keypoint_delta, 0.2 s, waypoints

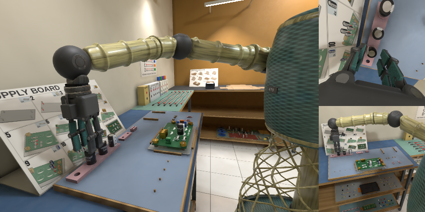R -224 205 406, 0 100 0, 95 0 -32, 42. Base. Camera 300, -1 24 97, 100 5 0

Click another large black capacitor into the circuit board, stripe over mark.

R500516499 B500500500
